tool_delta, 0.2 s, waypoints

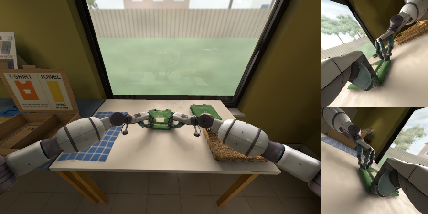R 75 549 555, -43 86 28, -72 -51 47, 0, tips 17 46 153, 25 66 155, 5 64 154. L -69 552 563, 43 87 26, -74 50 -46, 1, tips 19 -43 154, 25 -65 155, 6 -65 155. Base. Head 0 35. Camera 581, 0 57 82, 100 0 0

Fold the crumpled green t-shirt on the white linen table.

R496515480500500500500t507529489i504478491m501492496 L496488484500500500499t505470489i504522492m500509495 B500500500 E497500
